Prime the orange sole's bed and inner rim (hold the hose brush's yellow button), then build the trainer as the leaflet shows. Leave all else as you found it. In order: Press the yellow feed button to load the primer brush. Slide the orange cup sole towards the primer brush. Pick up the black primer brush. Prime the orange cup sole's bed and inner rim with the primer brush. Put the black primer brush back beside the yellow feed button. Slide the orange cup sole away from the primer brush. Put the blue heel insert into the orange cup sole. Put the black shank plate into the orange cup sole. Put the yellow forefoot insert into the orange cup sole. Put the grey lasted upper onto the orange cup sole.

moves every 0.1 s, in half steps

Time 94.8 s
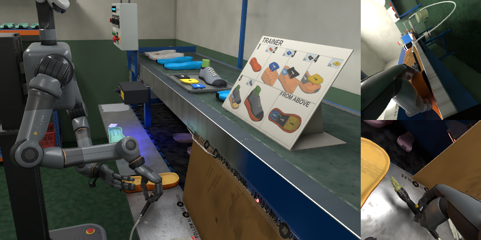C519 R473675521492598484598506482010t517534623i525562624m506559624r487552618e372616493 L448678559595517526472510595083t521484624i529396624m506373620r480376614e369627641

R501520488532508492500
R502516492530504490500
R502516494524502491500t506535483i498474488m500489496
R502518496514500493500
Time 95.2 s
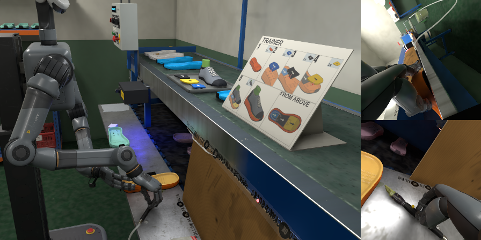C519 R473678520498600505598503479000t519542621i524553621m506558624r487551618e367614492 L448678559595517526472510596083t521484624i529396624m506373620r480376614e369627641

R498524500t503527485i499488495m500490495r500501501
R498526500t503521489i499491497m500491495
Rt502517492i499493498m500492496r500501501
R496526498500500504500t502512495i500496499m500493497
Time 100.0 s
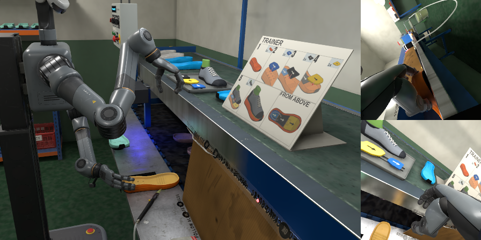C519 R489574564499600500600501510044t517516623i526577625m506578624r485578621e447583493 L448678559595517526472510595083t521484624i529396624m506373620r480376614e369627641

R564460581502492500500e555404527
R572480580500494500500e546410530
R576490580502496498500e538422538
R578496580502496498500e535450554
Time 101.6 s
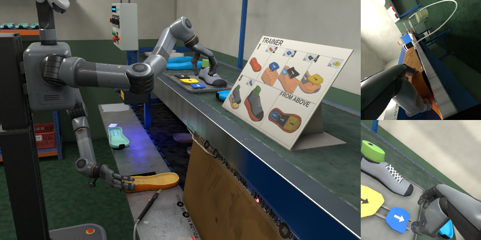C519 R525566604500600500598500519044t517516623i526577625m506578624r485578621e465557524 L448678559595517526472510595083t521484624i529396624m506373620r480376614e369627641

R500502502
hold
hold
hold
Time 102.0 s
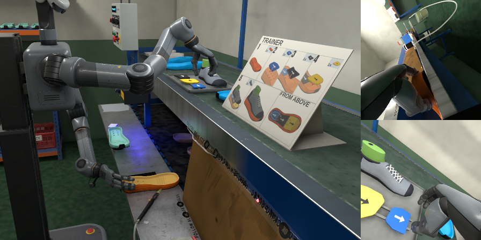C519 R525566604500600500598500519044t517516623i526577625m506578624r485578621e465557524 L448678559595517526472510596083t521484624i529396624m506373620r480376614e369627641

hold
hold
Rt500499500i500501500
Rt500494501i501507502m500490496r500496499
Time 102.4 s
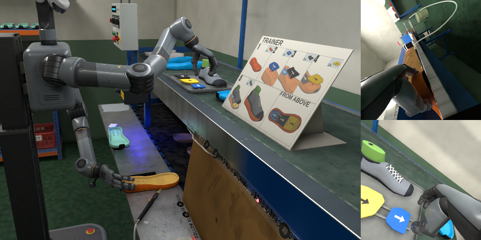C519 R525566604500600500598500519045t517516623i526578625m506578624r485578621e465557524 L448678559595517526472510595083t521484624i529396624m506373620r480376614e369627641

Rt500484501i502517501m500478483r502480490
Rt500476499i502522499m500470465r502467471
Rt500478498i502519498m500478461r502469457
Rm500490471r501485461
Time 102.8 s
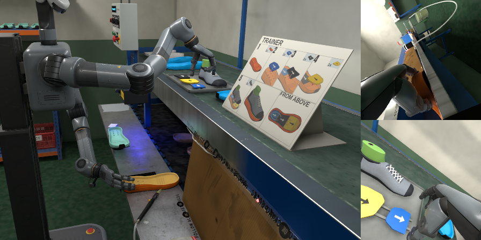C519 R525566604500600500598500519064t517493623i529601625m506546590r487543590e465557524 L448678559595517526472510595083t521484624i529396624m506373620r480376614e369627641

Rr500496480
Rm500500495r500499493
Rm500500498r500501496
hold
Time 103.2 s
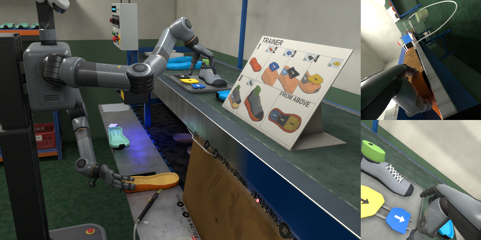C519 R525566604500600500598500519070t517487622i529605624m506544575r487539569e465557524 L448678559595517526472510595083t521484624i529396624m506373620r480376614e369627641

Rr500501498
hold
hold
hold
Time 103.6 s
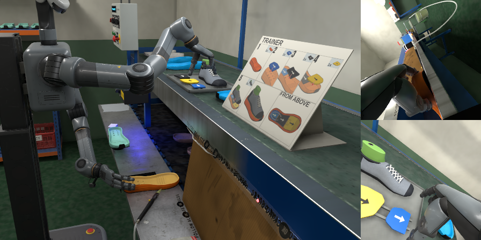C519 R525566604500600500598500519070t517487622i529605624m506544575r487541567e465557524 L448678559595517526472510595083t521484624i529396624m506373620r480376614e369627641

Ri500498501
Rt500505501i499490501
Rt500511502i498485501
Rt500514501i499488500
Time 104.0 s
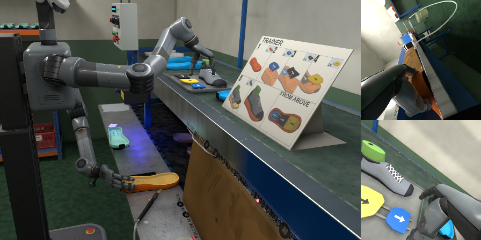C519 R525566604500600500598500519059t517493623i528594625m506544575r487541567e465557524 L448678559595517526472510595083t521484624i529396624m506373620r480376614e369627641

Rt500504501i500501500
Rt500514501i499490501m500500498r500500498
Rt500503500i500496500m500501500r500499500
Rt500501499i500498499m500500501
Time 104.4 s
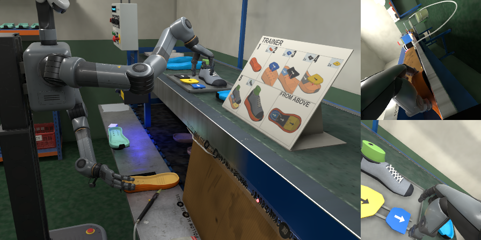C519 R525566604500600500598500519042t517506625i527585626m506544574r487540566e465557524 L448678559595517526472510595083t521484624i529396624m506373620r480376614e369627641

Rt500499499i500502499m500500501r500500501
Rt501513500i499486499m500500499r500501499
Rt500501500i500500501m500500499r500501500
R498510500i501504500m500500501
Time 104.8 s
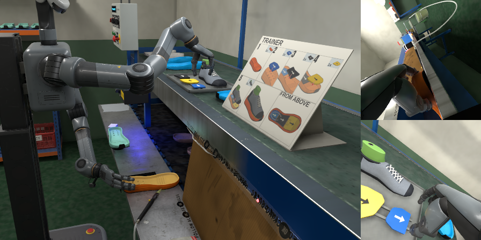C519 R525566604500600500598500519035t517511624i527580625m506544574r487541566e465557524 L448678559595517526472510595083t521484624i529396624m506373620r480376614e369627641

R494522500m500500501
R490536499
R490544499
R492546498
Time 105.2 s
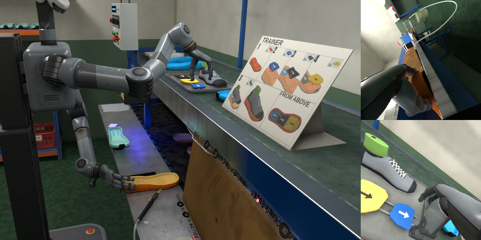C519 R523573604500600500598500519044t517505624i527587625m506544575r487541567e465561522 L448678559595517526472510596083t521484624i529396624m506373620r480376614e369627641

R494540498
R498534500
R500528500
R500520500
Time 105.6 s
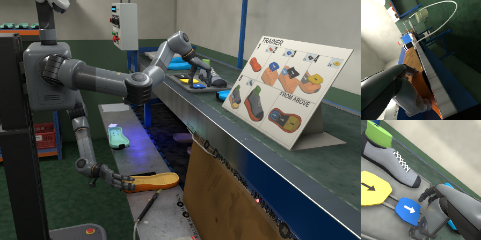C519 R523581604500600500598500519044t517505624i527587625m506544575r487541567e464565520 L448678559595517526472510596083t521484624i529396624m506373620r480376614e369627641

R500508500
R500502500
hold
Ri500499500
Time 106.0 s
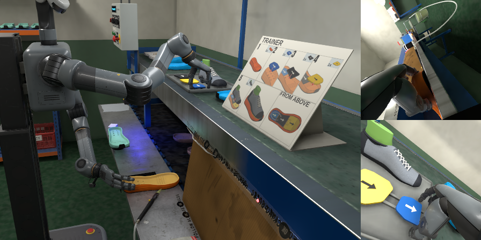C519 R523582604500600500598500519044t517505624i527587625m506544575r487541567e464566520 L448678559595517526472510595083t521484624i529396624m506373620r480376614e369627641

Rt500504500i499495500
hold
Ri499495500
Rt500503500i499495500
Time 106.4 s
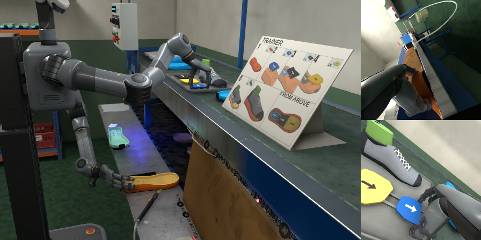C519 R523582604500600500598500519039t517507624i527582625m506544575r487541567e464566520 L448678559595517526472510595083t521484624i529396624m506373620r480376614e369627641

Rt500503500i499495500
Rt500503500i499495500
Rt500503500i499495500
Rt500504500i500499500
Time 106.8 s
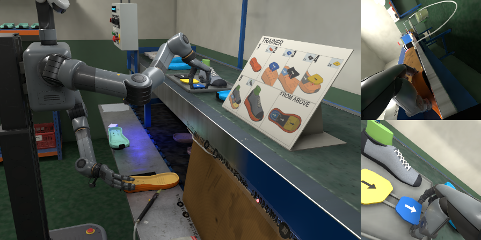C519 R523582604500600500598500519035t517508624i526577625m506544575r487541567e464566520 L448678559595517526472510595083t521484624i529396624m506373620r480376614e369627641

Ri500496499m500500499
Rt501512500i499488498m500500497r500500497
Rt501519498i498481496
Rt502520498m500500497r500500497
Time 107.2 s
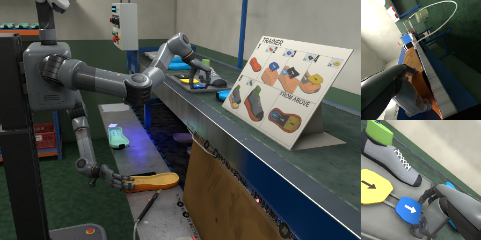C519 R523582604500600500598500519033t516509624i526574625m506544573r487541564e464566520 L448678559595517526472510595083t521484624i529396624m506373620r480376614e369627641

R500490500t502522497i498481496m500500497r500500497
R500472500m500500497r500500497
R482462493500496498500m500500497r500500497e501478488
R451466483498492498500t504520498m500500497r500500497e494488466
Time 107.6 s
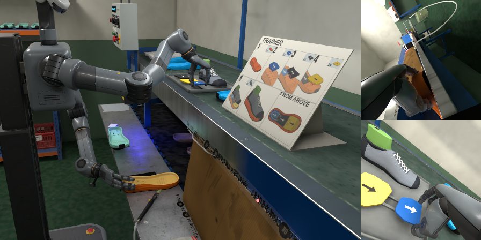C519 R521577603500600500598500520032t514511623i526575625m506544569r487541561e464563519 L448678559595517526472510596083t521484624i529396624m506373620r480376614e369627641

R424476470498486496500e487500449
R410486463498482496500i498479495m500500497r500501497
R404490461498482496500
R402492463498482498500
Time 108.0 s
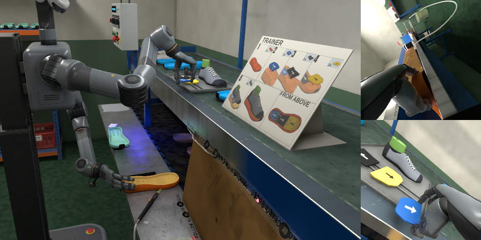C519 R503574596504600499595497531032t515511623i526575625m506544565r487542557e460564507 L448678559595517526472510596083t521484624i529396624m506373620r480376614e369626641

R402500461496480498500t504520498m500501498r500501499
R404512459496476496500
R426520466498478496500
R459522478498484498500
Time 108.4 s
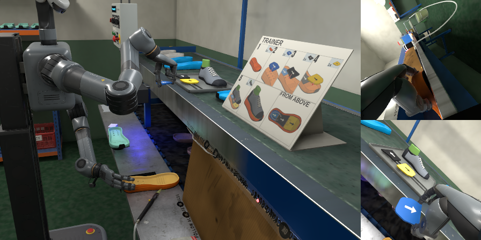C519 R485575588508600498589494545032t515511623i526575625m506545564r486543556e453567494 L448678559595517526472510596083t521484624i529396624m506373620r480376614e369626641

R481522489498488500500
R487520491498490500500
R487520491498490498500t505520498
R486520493498488498500e486528491
